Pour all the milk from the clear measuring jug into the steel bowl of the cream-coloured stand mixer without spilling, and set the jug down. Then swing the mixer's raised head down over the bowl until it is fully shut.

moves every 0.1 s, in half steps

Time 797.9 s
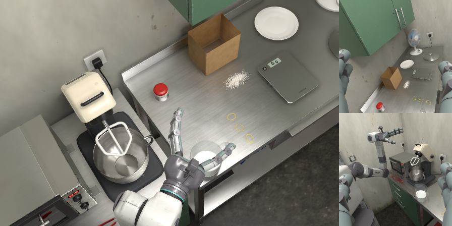C563 R637714350401507493494514599126t500425646i512574647m488574647e711784298 L503714347541507591583538460126t500575645i512426647m488426647e468802288

R503498496 L503496496t500499500i500501500m500501500
L510502510503498501500t500497501i500503501m500503501
L523510531506496503500t500488504i500510503m500510503
L538518555511494503500t500496501i500503501m500503501
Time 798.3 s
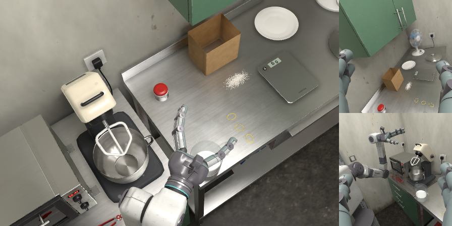C563 R637714350401507493494514599126t500425646i512574647m488574647e711784298 L506716351539505592583540462121t500569648i512431648m488431648e469804288

L549522571514492504500t500489503i500509502m500509502
L557526583516492505500t500505498i500496499m500496499
L561526585516492505500t500497500i500503500m500503500
L563526589519492506500t500507497i500495498m500495498e526524507
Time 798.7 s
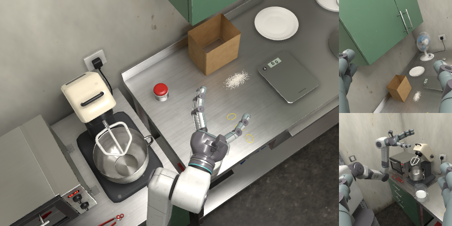C563 R637714350401507493494514599126t500425646i512574647m488574647e711784298 L517721369534496594584547472117t500567648i512433648m488433648e474810287

L565526588519494506500e527522513
L565524588521494505500e530518518
L566522590520496503500e534516525
L566520587522498502500e539516531
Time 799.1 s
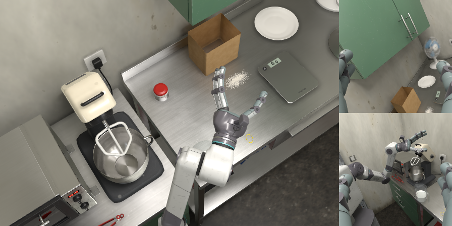C563 R637714350401507493494514599126t500425646i512574647m488574647e711784298 L530727388531484594583552482125t500572646i512429647m488429647e480813291

L569522588522500504500e543516534
L572522589524504503500e542512537
L570518585524508503500
L568518577525514500500
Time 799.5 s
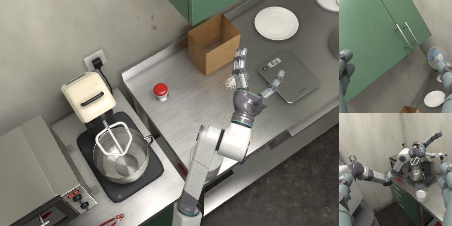C563 R638714350401507493494514599126t500425646i512574647m488574647e711784298 L545731407535469589581557488126t500572645i512429647m488429647e488816298

L567520566526522498500
L543520538520528494500
L514518509511528494500
L493516486505526493500
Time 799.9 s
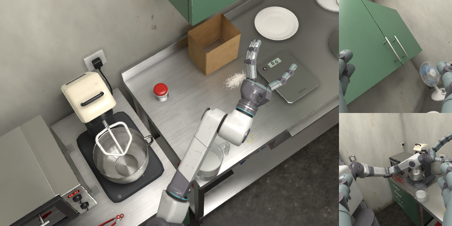C563 R638714350400507493494514599126t500425646i512574647m488574647e711784298 L553735414549458577580556480126t500572645i512429647m488429647e475801301

L470526461496524488500e384344457
L451542438486524487500e399348429
L445556425479518486500e418352414
L450564422476510485500e445352423
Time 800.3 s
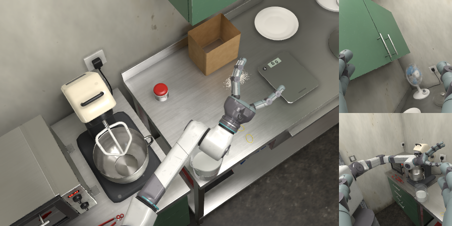C563 R637714350401507493494514599126t500425646i512574647m488574647e711784298 L544746402555461574581545463126t500572645i512429647m488429647e454770288

L455572431474500485500
L459584436471492484500
L465588446472484485500
L468592452473478487500
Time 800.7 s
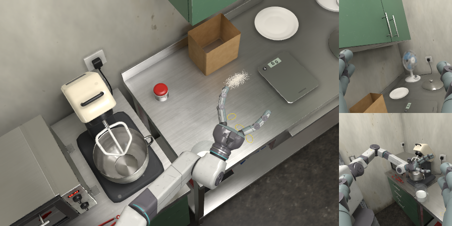C563 R638714350400507493494514599126t500425646i512574647m488574647e711784298 L534764391545472585588528462126t500572645i512429647m488429647e450743278

L471596450476476488500
L479596448477476487500
L483598446478474489500
L486598444478472489500
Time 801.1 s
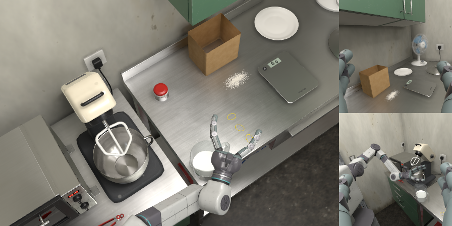C563 R637714350401507493494514599126t500425646i512574647m488574647e711784298 L529785381527484595596515476126t500572645i512429647m488429647e450742278

L488596443479470491500
L490596442479470491500
L493596440482470491500
L495594439483470493500
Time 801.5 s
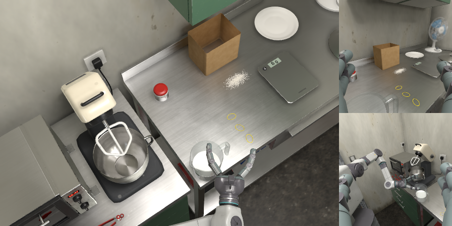C563 R637714350401507493494514599126t500425646i512574647m488574647e711784298 L526806369505497600600506495126t500572645i512429647m488429647e449756279

L494596442483470493500
L492594446485468492500
L489600449484466491500
L487600455482466491500
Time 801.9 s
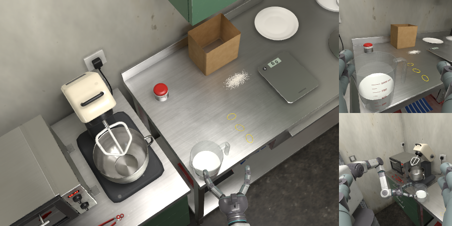C563 R637714350401507493494514599126t500425646i512574647m488574647e711784298 L523827358482509598598501518126t500572645i512429647m488429647e452778276

L486596465484468495500
L485586476486470494500
L486570482488476495500
L489552488491482496500
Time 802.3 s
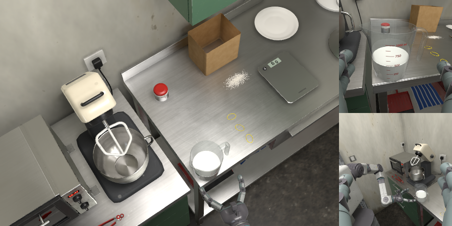C563 R638714350401507493494514599126t500425646i512574647m488574647e711784298 L520844354464519591593500536126t500572645i512429647m488429647e458795272

L494530492495488498500
L498510496
hold
hold
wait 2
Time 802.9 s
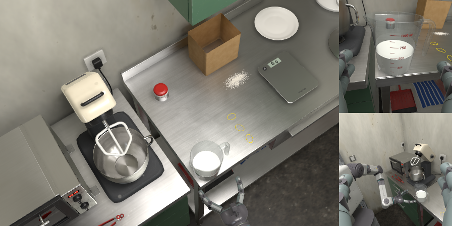C563 R638714350401507493494514599126t500425646i512574647m488574647e711784298 L519847353461521590592500540126t500572645i512429647m488429647e460799271

L501496497
L501494497
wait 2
L499496498
hold
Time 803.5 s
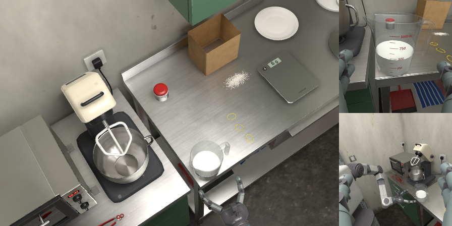C563 R638714350401507493494514599126t500425646i512574647m488574647e711784298 L519847353461521590592500540126t500572645i512429647m488429647e460798271

L498498501
L491502518
L483508536
L475512552
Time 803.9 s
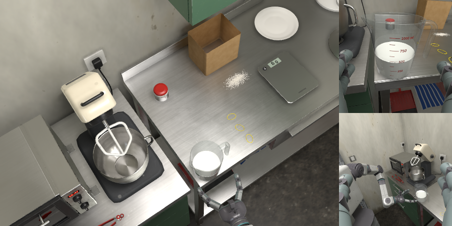C563 R638714350401507493494514599126t500425646i512574647m488574647e711784298 L517848357461521590592500540126t500572645i512429647m488429647e460798272

L471514561
L469512566
L470512563
L475512559
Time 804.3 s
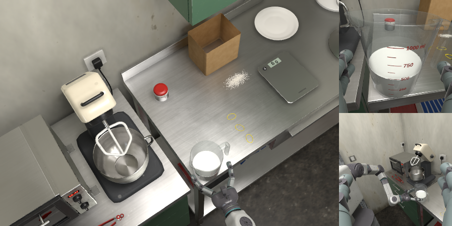C563 R637714350401507493494514599126t500425646i512574647m488574647e711784298 L511851370461521590592500540126t500572645i512429647m488429647e461798275

L478510552
L484506538
L489502526
L495500512
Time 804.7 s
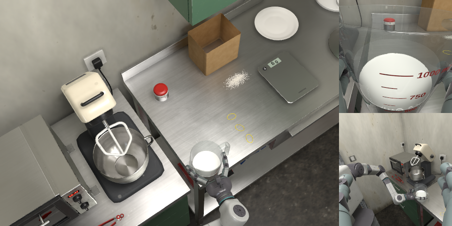C563 R637714350401507493494514599126t500425646i512574647m488574647e711784298 L507853379461521590592500540126t500572645i512428647m488429647e462799277

hold
hold
Lt500498500m500501500
Lt500494500m500504500
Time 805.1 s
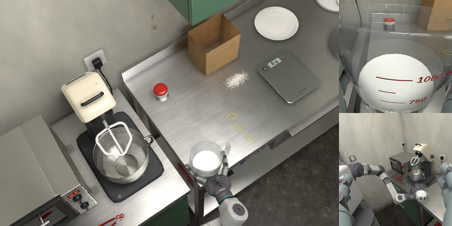C563 R637714350401507493494514599126t500425646i512574647m488574647e711784298 L507853380461521590592500540126t500572645i512428646m488429647e462799277

hold
Lt500496500m500504500
Lt500497500m500504500
Lm500504500
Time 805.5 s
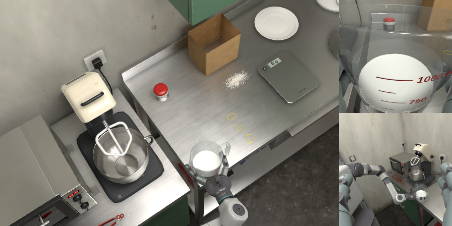C563 R637714350401507493494514599126t500425646i512574647m488574647e711784298 L507853380461521590592500540117t500566646i512428646m488435647e462799277

Lt500498500m500504499
Lt500498500m500504499
Lt500498500m500499500
Lt500493502i500509503m500506502
Lt500478503i500520505m500518503
Lt500464501i500531505m500530502
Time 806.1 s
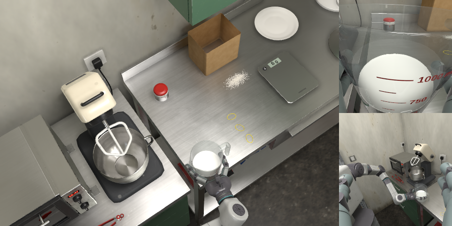C563 R637714350401507493494514599126t500425646i512574647m488574647e711784298 L507853380461521590592500540111t500563646i512431647m488439647e462799277

Lt500462500i500530504m500530501
L500488500t500462499m500530500
L502474499t500461499i500525504
L502460499t500462499i500523503
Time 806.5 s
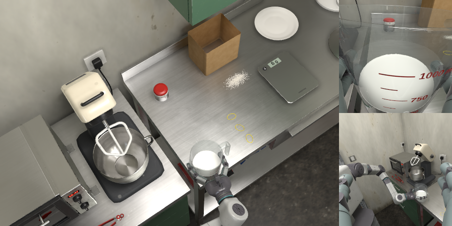C563 R637714350401507493494514599126t500425646i512574647m488574647e711784298 L507852380461521590592500540107t500562646i512436648m488440647e461798278

L501450497
L501450497
L503454496
L503470496
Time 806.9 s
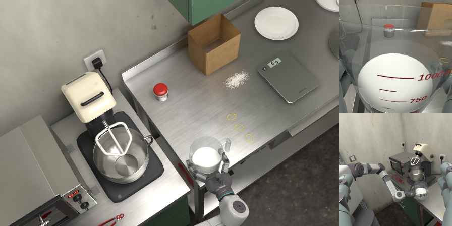C563 R637714350401507493494514599126t500425646i512574647m488574647e711784298 L507844380461521590592500540107t500561646i512436647m488440647e459793278

hold
hold
hold
L485484506500504500500
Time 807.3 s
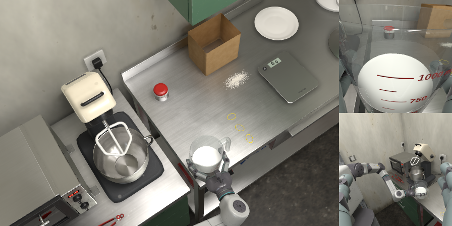C563 R637714350401507493494514599126t500425646i512574647m488574647e711784298 L507842380461521590592500540107t500561646i512436647m488440647e459793278

L469472514500508500500
L451462524502512499500
L444460527502516499500
L430456535500520500500
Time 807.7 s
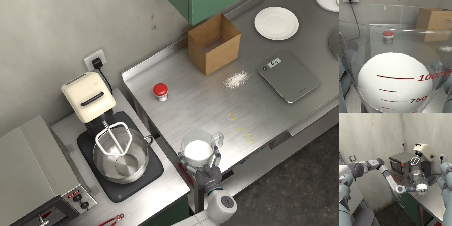C563 R637714350401507493494514599126t500425646i512574647m488574647e711784298 L498837385469521593595500532107t500562646i512436647m488440647e453779278

L420452540500524500500
L412460544501526497500
L410466543502526492500
L433470527506516481500
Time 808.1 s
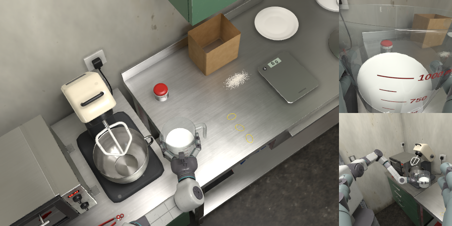C563 R637714350401507493494514599126t500425646i512574647m488574647e711784298 L481830394486520597599497515107t500561646i512436647m488440647e449755279

L456468510508508473500
L479470495510502468500
L485468492511500465500
L489472492510500463500
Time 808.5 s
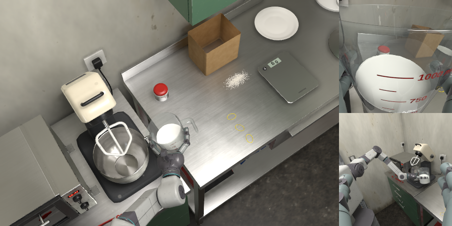C563 R637714350401507493494514599126t500425646i512574647m488574647e711784298 L474825395494516599596475510107t500561646i512435647m488439647e450747279

L488472495511500465500
L488474495512500467500
L490476494510500468500i500525504m500532501
L492480493507500471500
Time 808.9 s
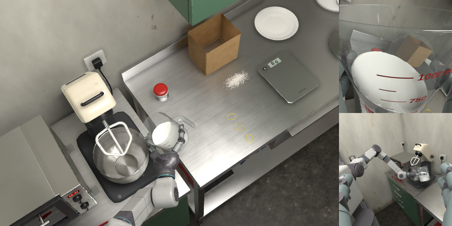C563 R637714350401507493494514599126t500425646i512574647m488574647e711784298 L471821395497510599587451507107t500561646i512435647m488439647e450744278

L494482494507498476500
L495484496508500480500
L497488495505500484500
L498490496502500490500
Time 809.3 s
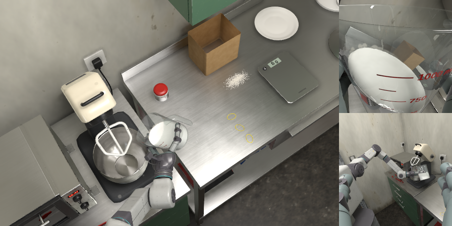C563 R637714350401507493494514599126t500425646i512574647m488574647e711784298 L470819394498506600579439505107t500561646i512435647m488439647e450744278

L503492496
L504492498502500499500
hold
hold
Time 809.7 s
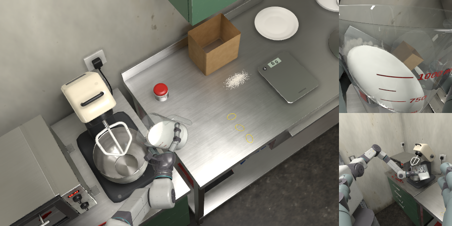C563 R637714350401507493494514599126t500425646i512574647m488574647e711784298 L470818394498505600578437505107t500561646i512435647m488439647e450744278

hold
hold
L502492495
L503492494
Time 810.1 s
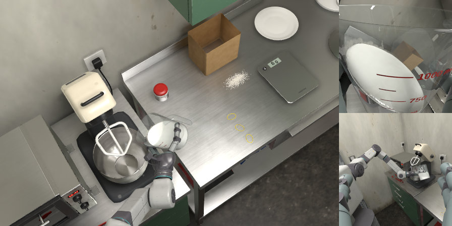C563 R637714350401507493494514599126t500425646i512574647m488574647e711784298 L470818394498505600578437505107t500561646i512435647m488439647e450744278

hold
hold
hold
hold
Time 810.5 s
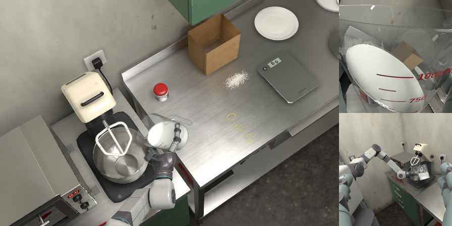C563 R637714350401507493494514599126t500425646i512574647m488574647e711784298 L470818394498505600578437505107t500561646i512435647m488439647e450744278

hold
hold
hold
hold
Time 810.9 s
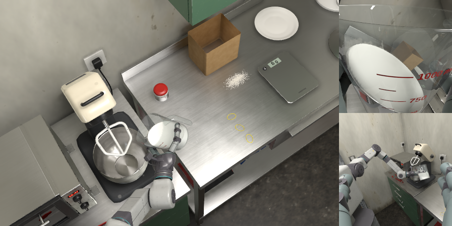C563 R637714350401507493494514599126t500425646i512574647m488574647e711784298 L470818394498505600578437505107t500561646i512435647m488439647e450744278

L504492498502500492500
L504488498505500484500
L502488499505500479500
L502488499505500479500
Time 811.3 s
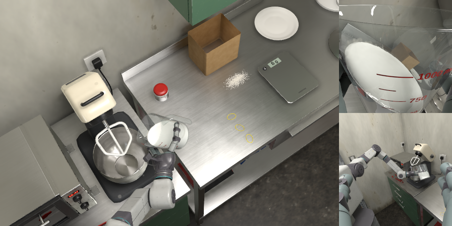C563 R637714350401507493494514599126t500425646i512574647m488574647e711784298 L470818394498503600573432503107t500561646i512435647m488439647e450744278

L501490497506500481500
L501492497505500484500
L501492497504500486500
L500492496504500486500
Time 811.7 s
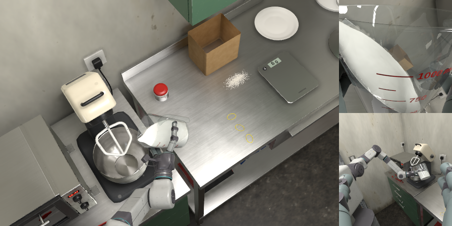C563 R637714350401507493494514599126t500425646i512574647m488574647e711784298 L470817395499500600563422501107t500561646i512435647m488439647e450746278

L500492496504500486500
L500494496504500486500
L500494496504500486500
L500494496504500486500
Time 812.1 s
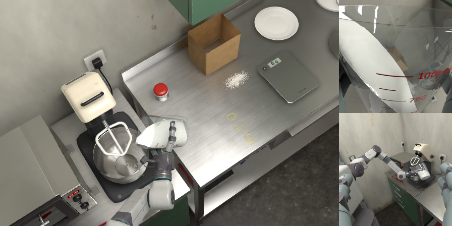C563 R637714350401507493494514599126t500425646i512574647m488574647e711784298 L470817394499497600555417498107t500561646i512435647m488439647e449747278

L500494496504500486500
L500494496504500486500
L498492496504500486500
L498492496504500486500
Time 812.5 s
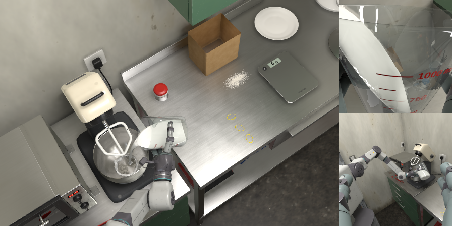C563 R637714350401507493494514599126t500425646i512574647m488574647e711784298 L469816394498494600547412496107t500561646i512435647m488439647e449748278

L498492496504500486500
L500492496504500486500
L501490497505500488500
L501490497504500486500
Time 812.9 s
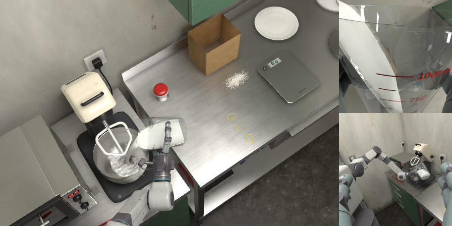C563 R637714350401507493494514599126t500425646i512574647m488574647e711784298 L468816394498491600538408493107t500561646i512435647m488439647e449749278

L498490496504500486500
L498490496504500486500
L500490496504500486500
L500488496504500486500
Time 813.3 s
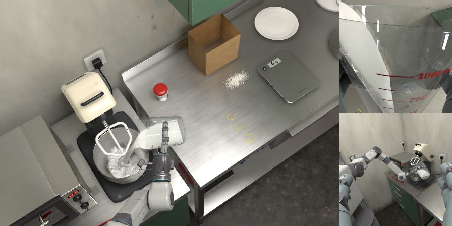C563 R637714350401507493494514599126t500425646i512574647m488574647e711784298 L468815394497489599529405490107t500561646i512435647m488439647e449750278

L498486496504500486500
L498486496504500486500
L498486496502500487500
L497486495502500487500
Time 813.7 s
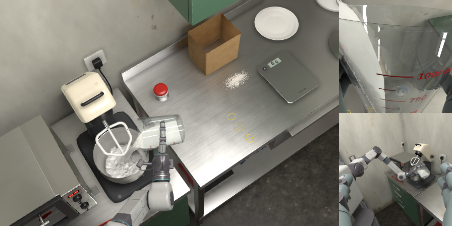C563 R637714350401507493494514599126t500425646i512574647m488574647e711784298 L467813394496487599520403488107t500561646i512435647m488439647e449749278

L497486495504500486500
L497488495506498486500
L495486496506498486500
L495486496503500485500
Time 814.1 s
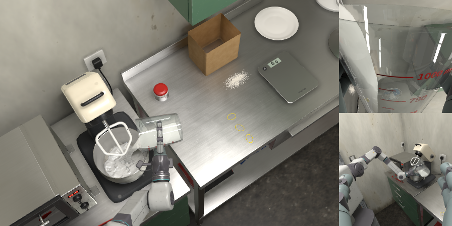C563 R637714350401507493494514599126t500425646i512574647m488574647e711784298 L466811393493484598510402485107t500561646i512435647m488439647e449749278

L495484496505500484500
L494486494505500484500
L495488496504500486500
L495490496502500492500
